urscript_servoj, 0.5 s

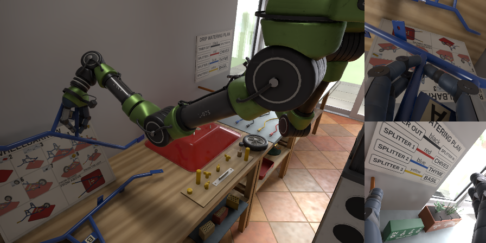R joints 46 11 110 49 -72 15, 599 -587 341, 87 -48 1, -39 -69 61, 126, tips 0 -75 146, 12 74 147, -12 74 147. L joints 4 48 70 -58 -109 -106, 698 384 306, 3 24 -97, -20 95 23, 0, tips 0 5 142, 12 -14 147, -12 -7 145. Torso joints 638. Base. Camera -51 672 730, 57 -66 -48, -75 -66 1
servoj([0.8090, 0.1946, 1.9155, 0.8527, -1.2593, 0.2550]) # right
rq_move(0) # right
set_thumb([0.000, -0.075, 0.146]) # right
set_index([0.012, 0.074, 0.147]) # right
set_middle([-0.012, 0.074, 0.147]) # right
servoj([0.0693, 0.8427, 1.2281, -1.0093, -1.9069, -1.8587]) # left
rq_move(255) # left
set_thumb([0.000, 0.005, 0.142]) # left
set_index([0.012, -0.014, 0.147]) # left
set_middle([-0.012, -0.007, 0.145]) # left
set_torso([0.638])
set_base([0.000, 0.000, 0.0000])

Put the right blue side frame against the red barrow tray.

servoj([0.8099, 0.1944, 1.9157, 0.8541, -1.2599, 0.2541]) # right
servoj([-0.1592, 0.9066, 1.2422, -1.0083, -1.9596, -1.6272]) # left
set_thumb([0.000, -0.015, 0.131]) # left
set_index([0.012, 0.017, 0.129]) # left
set_middle([-0.012, 0.011, 0.134]) # left
set_base([0.000, 0.000, -0.0002])
